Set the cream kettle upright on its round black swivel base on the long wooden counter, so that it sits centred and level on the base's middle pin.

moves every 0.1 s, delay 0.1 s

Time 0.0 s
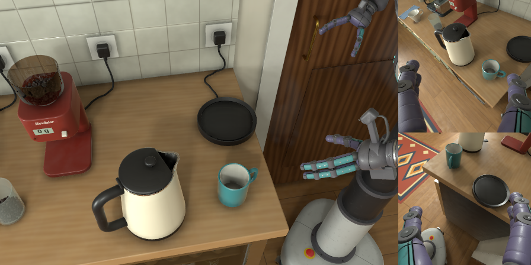C551 R585640443436556448429481568083t500450596i508549597m492549597e648582493 L547611336425555537556523579083t500550596i508451597m492451597e582570372

hold
L498500500502499500500t500496500i500504500m500504500
L495501499505498499500t500493500i500507500m500507500
L492502499508497498500t500490500i500510500m500510500
L488503499511496498500t500489500i500510500m500510500
L485504498514495497500t500491500i500511500m500511500
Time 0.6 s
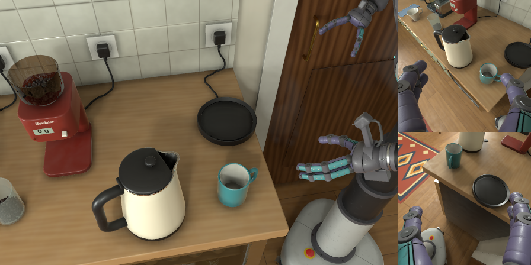C551 R585640443436556448429481568083t500450596i508549597m492549597e647582493 L544612335425552540553513584067t500540596i508461597m492461597e581571370

L483504498516494497500t500493500i500511500m500511500
L482504498517494497500t500495500i500504500m500504500
L482504498517493497500t500495500i500504500m500504500
L482505497518493497500t500496500i500500499m500500499e492507490
L482505497518493496500t500492500i500511499m500511499
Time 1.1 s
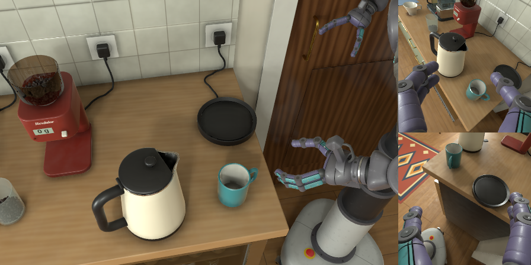C551 R585640443436556448429481568083t500450596i508549597m492549597e647582493 L534615334422543546543483589049t500531596i508470597m492470597e578574364

L482505498517494496500t500503500i500501500m500501500
L482505498517494497500t500501499i500501500m500501500
L482504498517493497500t500497499i500502500m500502500
L482504498518493497500t500497500i500499500m500499500
L482505498518493497500i500499500m500499500
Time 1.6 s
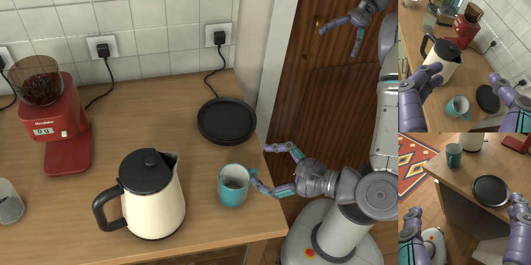C551 R585640443436556448429481568083t500450596i508549597m492549597e647582493 L524617333419532549531452582042t500528596i508474597m492474597e576577358

L482505498517493496500
L482505498517493496500e493509493
L482505498517493497500
L482504498517494497500
L482504498518494497500
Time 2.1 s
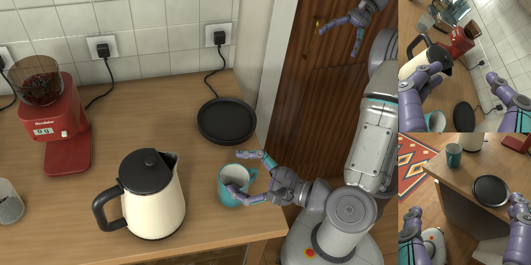C551 R585640443436556448429481568083t500450596i508549597m492549597e647582493 L514620332414521547518426565043t500528596i508473597m492473597e573581353

L482505498518493497500
L482505499518493496500
L482504499517493496500
L482504498517494497500
L482505498517494497500
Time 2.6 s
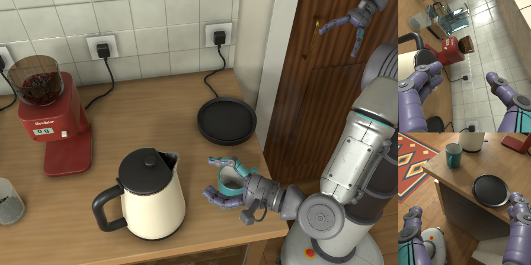C551 R585640443436556448429481568083t500450596i508549597m492549597e647582493 L504622330410512542506408539043t500528596i508473597m492473597e571586349

L482505498518493496500
L482504499518493496500e494509498
L481504499517493497500
L481505499517493497500
L482504498517494497500
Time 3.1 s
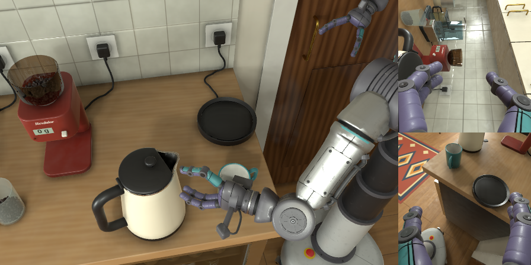C551 R585640443436556448429481568083t500450596i508549597m492549597e647582493 L494625329406505533498400507043t500528596i508473597m492473597e568591346

L484504498516494497500
L485503498515494497500
L488503499512495497500
L491502499509497498500
L495501500505498499500
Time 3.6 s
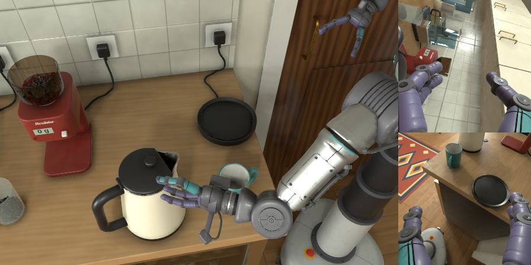C551 R585640443436556448429481568083t500450596i508549597m492549597e647582493 L487627328403502525493402482043t500528596i508473597m492473597e567596345

hold
hold
hold
R500501500 L500501500
R500505500e500506500 L500505500e499506501
R501511500e501512500 L500511500e499512502
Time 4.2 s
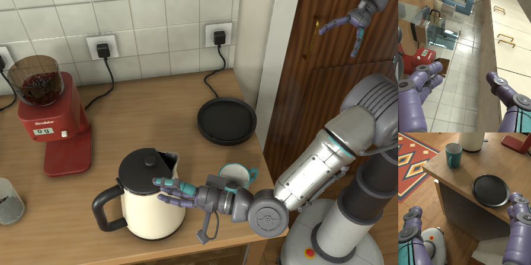C551 R585641443436556448429481568083t500450596i508549597m492549597e647583493 L486628328403502524493402481043t500528596i508473597m492473597e566597345

R501517500e501517500 L501517500e500518501
R500521500e499521500 L501521500e500521499
R500526500e496524501 L500526500e499525498
R500525500e497523501 L500525500e499524499
R500522500e499522500 L500522500e500522500
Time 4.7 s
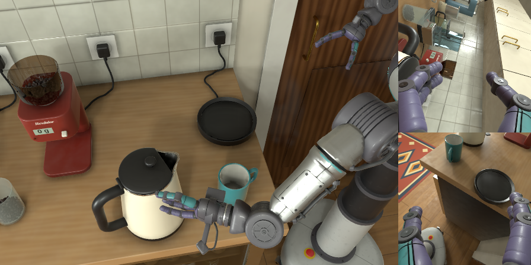C551 R585653443436556448429481568083t500450596i508549597m492549597e646594493 L486640328403502524493402481043t500528596i508473597m492473597e566608344

R500520500e500521500 L500520500e500521500
R501521500e500521500 L500520500e500521500
R501521500e500521500 L500521500e500521500
R500520500e500520500 L501520500e500521500
R500520500e500520500 L501520500e500520500
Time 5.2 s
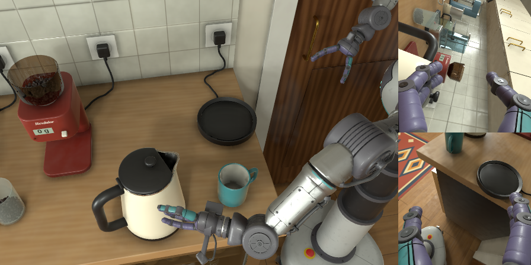C551 R585664443436556448429481568083t500450596i508549597m492549597e646605493 L486651328403502524493402481043t500528596i508473597m492473597e566620344

R500519500e501520500 L500519500e500520500
R500519500e501520500 L500519500e500521500
R500520500e501520500 L500519500e500521500
R500521500e500521500 L500521500e500521500
R500521500e500521500 L500521500e500521500
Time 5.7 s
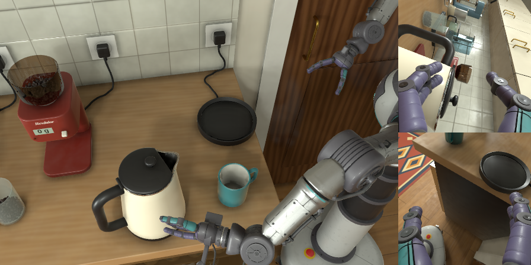C551 R585675443436556448429481568083t500450596i508549597m492549597e646616493 L486662328403502524493402481043t500528596i508473597m492473597e566631344

R500521500e500521500 L501521500e500521500
R501521500e500521500 L501521500e500521500
R501520500e501520500 L500520500e500521500
R500517500e503519499 L500516500e500519501
R500511500e504515499 L500511500e501514502
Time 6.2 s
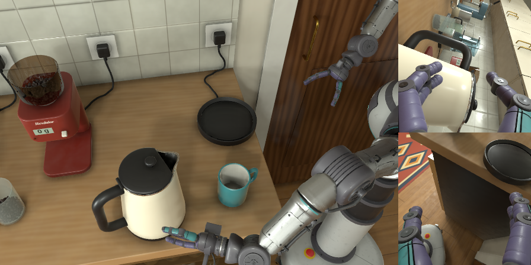C551 R585686443436556448429481568083t500450596i508549597m492549597e647627493 L486673328403502524493402481043t500528596i508473597m492473597e566642345

R500505500e503507499 Le500507501
hold
hold
hold
hold
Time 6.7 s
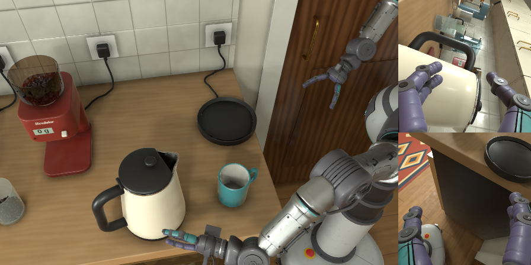C551 R585687443436556448429481568083t500450596i508549597m492549597e648629493 L486674328403502524493402481043t500528596i508473597m492473597e566643345

L492502503
L483504507
L474506510
L470507512
L470507512
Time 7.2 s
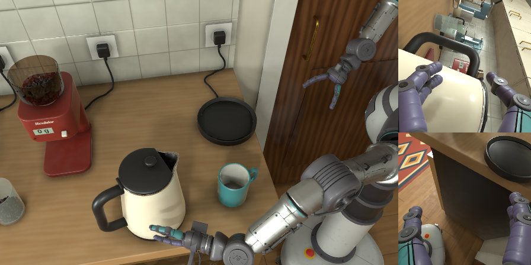C551 R585687443436556448429481568083t500450596i508549597m492549597e647629493 L476676332403502524493402481043t500528596i508473597m492473597e562652346

L474506513
L486504514501501500500
L498501516
L508499518500501499500
L514499519499502497500e506470506
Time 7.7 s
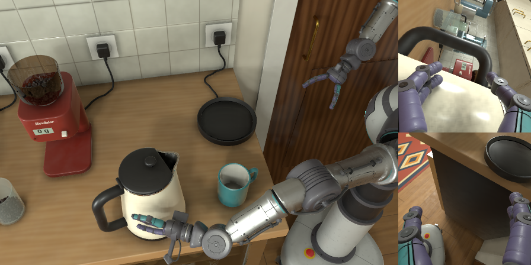C551 R585687443436556448429481568083t500450596i508549597m492549597e647629493 L470678339403503525492402480043t500528596i508473597m492474597e559656350

L517499521500503497500e507471507
L518499522500503497500
L516498522500503497500
L515498522500503497500m500497500
L513499524500503497500
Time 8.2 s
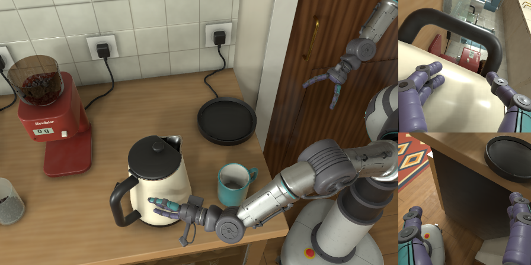C551 R585687443436556448429481568083t500450596i508549597m492549597e647629493 L479678350405508530486403481042t500528596i508473597m492476596e562643353

L512499525500502497500m500495501
L511499526500502497500m500494501
L510499526500503497500m500493501
L508499527500503497500m500492501
L506499527500503497500m500492501e502491515
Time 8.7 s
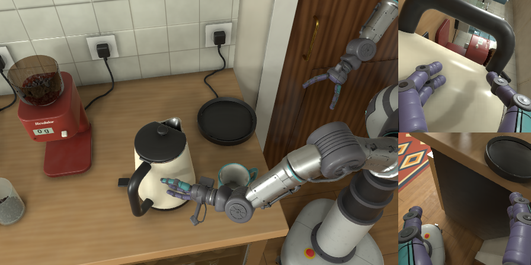C551 R585687443436556448429481568083t500450596i508549597m492549597e647629493 L484678362407514533480404482042t500528596i508473597m492476596e565636358

L505499528m500491501
L504500528500501499500
L503500528m500492500
L502500528m500492500
L500500528
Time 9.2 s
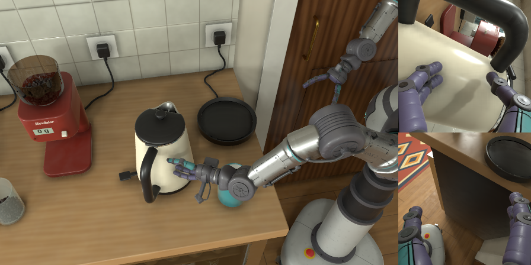C551 R585687443436556448429481568083t500450596i508549597m492549597e647629493 L486678376408516535477404483044t500528596i508473597m492472596e565633366

R500500501 L500500526t500502499i500498500m500492500
L504498516t500505500i500495500m500488500
L509496506t500509500i500492500m500485499
L510496497497500501500t500510500i500491500m500483498
L508496491494500502500t500507500i500493500m500496500
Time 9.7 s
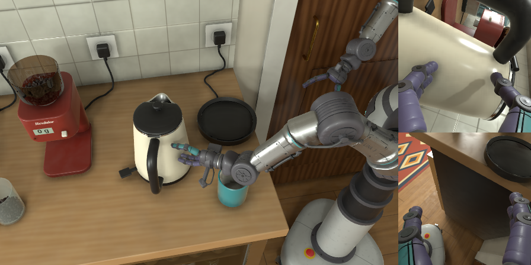C551 R585687443436556448429481568083t500450596i508549597m492549597e648629493 L489677382408516535477404485062t500536596i508466597m492457596e567630370

L503498489489500504500m500503501
L499499490485500505500m500507501
L497500490482499505500
L496500489482499505500
L496500489482500505500
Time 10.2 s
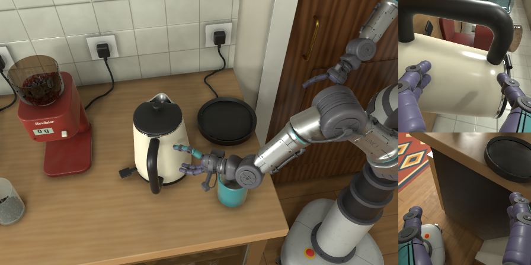C551 R585687443436556448429481568083t500450596i508549597m492549597e647629493 L489677376406518529485402512066t500539596i508462597m492461596e567630374

L496500489482500505500
L496501489482500505500e496506514
L496500490482499505500e495507514
L496500490481499506500
L496500490481500506500
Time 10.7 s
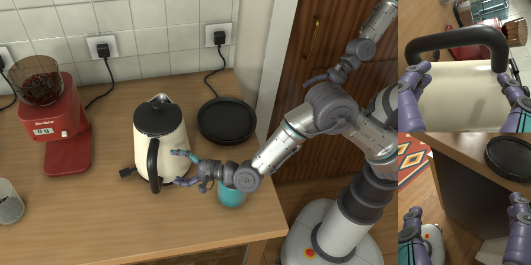C551 R585687443436556448429481568083t500450596i508549597m492549597e647629493 L487677370404518523493411544066t500539596i508462597m492461596e565632380

L496500489482500505500
L496500490482500505500
L496500491484499505500
L497501492486499504500
L498500493489500503500
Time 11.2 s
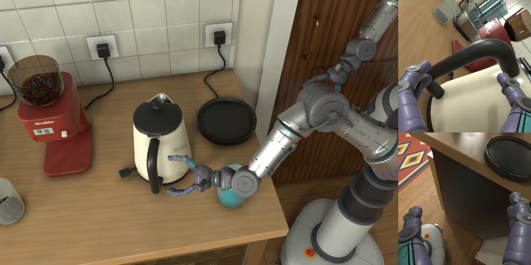C551 R585687443436556448429481568083t500450596i508549597m492549597e647629493 L484677365403517517500429570066t500539596i508462597m492461596e563637383

L499500495492500502500
hold
L500500500499500501500
hold
hold
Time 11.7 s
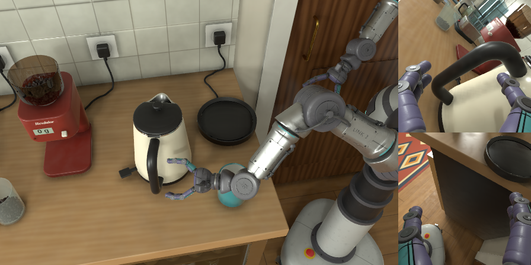C551 R585687443436556448429481568083t500450596i508549597m492549597e647629493 L484677364402515516502434575066t500539596i508462597m492461596e562638384

L497500501500498499500
L493501503500496498500
L488502505500495498500
L484503506500495498500
L482503505500496498500
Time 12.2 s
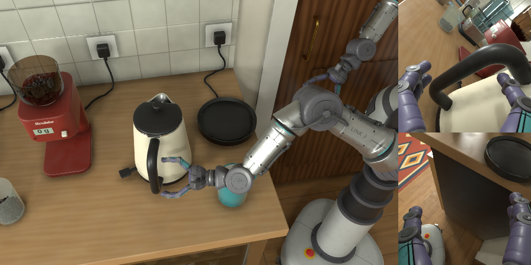C551 R585687443436556448429481568083t500450596i508549597m492549597e647629493 L479678366402518509495434575066t500539596i508462597m492461596e561640386

L481503503i500502500m500503500
L480504502t500496500i500505500m500506500
L479504502
L482503502t500496500i500505500m500506500
L486502501i500505500m500506500
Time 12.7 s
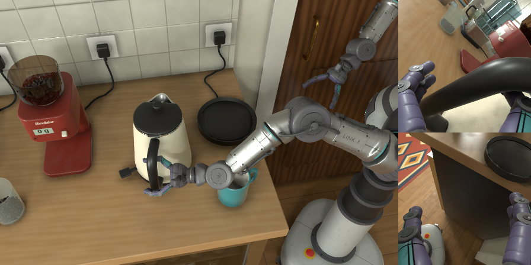C551 R585687443436556448429481568083t500450596i508549597m492549597e647629493 L469680367402519508493434575057t500536596i508467597m492467596e557648383

L492501501t500498500i500505500m500506500
Lt500497500i500505500m500506500
Lt500496500i500505500m500505500
Lt500496500i500505500m500505500
Lt500496500i500505500m500505500
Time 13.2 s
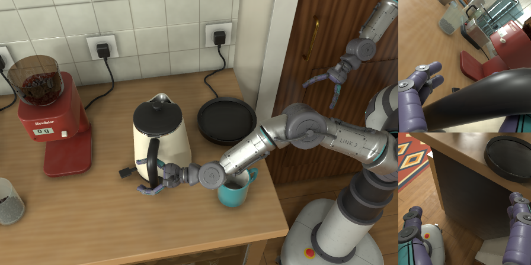C551 R585687443436556448429481568083t500450596i508549597m492549597e647629493 L466681367402519508493434575046t500532596i508474597m492475596e556649382

Lt500496500i500505500m500505500
Lt500496500i500505500m500505500
Lt500496500i500505500m500505500
Lt500495500i500505500m500504500
Lt500495500i500505500m500505500
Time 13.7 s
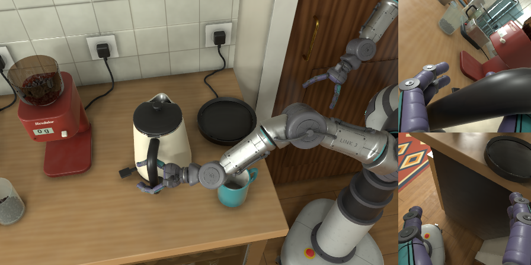C551 R585687443436556448429481568083t500450596i508549597m492549597e647629493 L466681367402519508493434575033t500526596i508481597m492482596e556649382

Lt500495500i500505500m500504500
Lt500495500i500505500m500504500
Lt500495500i500505500m500504500
Lt500494500i500505500m500504500
Lt500500499i500505500m500504500
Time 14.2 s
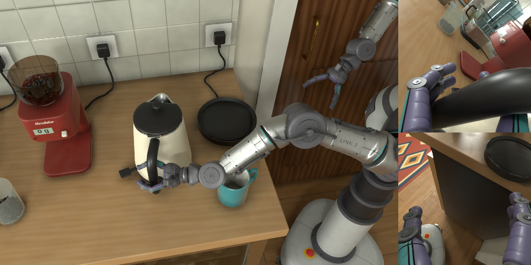C551 R585687443436556448429481568083t500450596i508549597m492549597e647629493 L466681367402519508493434575020t500519596i508488597m492488597e556649382

Lt500502500i500505500m500504500
Lt500502500i500505500m500504500
L500497499i500505500m500504500
L500492499i500505500m500505500
L500486500502500500500i500505500m500505500
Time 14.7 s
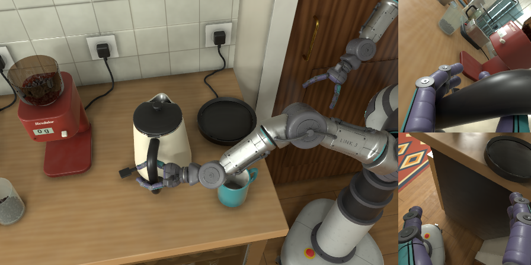C551 R585687443436556448429481568083t500450596i508549597m492549597e647629493 L466680367402519507493434575015t500520596i508494597m492493597e556649382

L501480500503500500500t500492498i500506498m500505498
L503474501504501500500t500476489i500516490m500518490
L505472504505502500500t500467476i500524480m500530479
L509474511506504500500t500472476i500521481m500532477
L514476518505506500500t500482485i500515487m500529480
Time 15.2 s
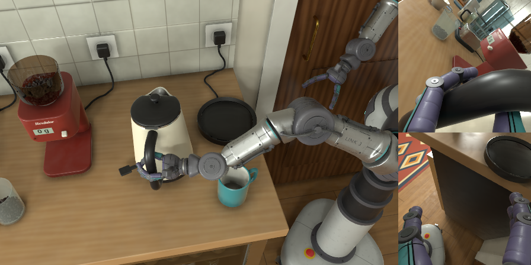C551 R585687443436556448429481568083t500450596i508549597m492549597e647629493 L467669369402518510496434575000t500499586i508513586m492495593e559642381

L518481525505508500500t500488493i500506496m500526484e513480510
L522489529505510500500m500525486
L523495532506512500500
L524496533506512500500
L524496534505512500500i500507494m500526484
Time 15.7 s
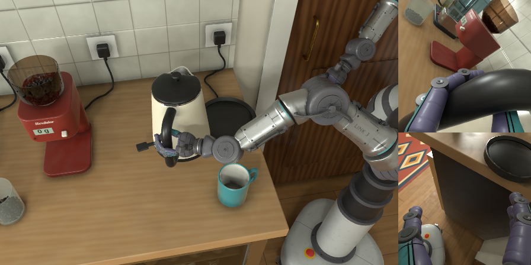C551 R585687443436556448429481568083t500450596i508549597m492549597e647629493 L477665385405515528512433573000t500498586i508513587m492495593e566634388

L524497535505512499500
L524498535505512498500
L524498534504512497500
L523498531504511497500
L520500528504510497500t500490494i500507493m500526484
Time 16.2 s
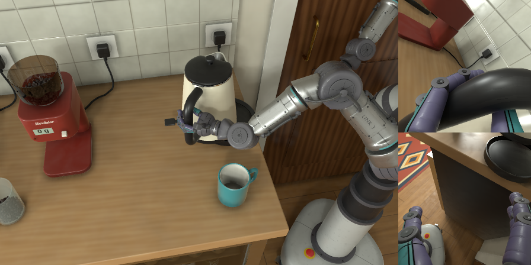C551 R585687443436556448429481568083t500450596i508549597m492549597e647629493 L489665403413513548528433569000t500498586i508513587m492495592e572629394

L517502524504508497500e506498507
L514503519504507496500
L511504515504505496500
L509504511504504496500
L506502506
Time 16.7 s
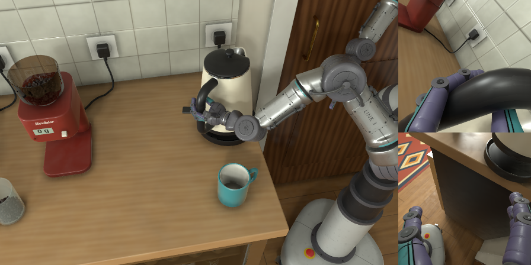C551 R585687443436556448429481568083t500450596i508549597m492549597e647629493 L495668414419513557535433565000t500498586i508513587m492495592e574629398

hold
L502498500504500495500
L502498500505500495500
L502498500505500495500
L502497499505500495500
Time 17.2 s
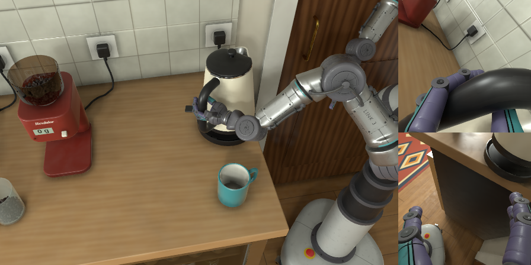C551 R585687443436556448429481568083t500450596i508549597m492549597e647629493 L496668414420513558535431564000t500498586i508513587m492495592e574629398

L502497499504500495500
hold
hold
L501497500504500496500
L501498500
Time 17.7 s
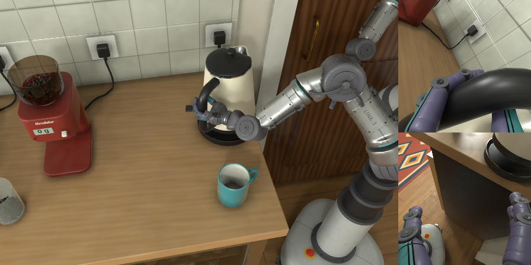C551 R585687443436556448429481568083t500450596i508549597m492549597e647629493 L496668414420514558534430563000t500498586i508513587m492495592e575629398

L502500500504500497500
L503503500504500499500
L504505500505500499500
L504506500505500499500
L503504500
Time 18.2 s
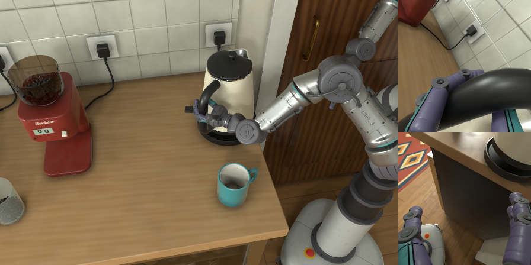C551 R585687443436556448429481568083t500450596i508549597m492549597e647629493 L497671415420509559537431562000t500498586i508513587m492495592e573631399

L502504500504500497500
L502504500
L502504500
L501504500
L501505500500500500500t500491494i500505495m500520489
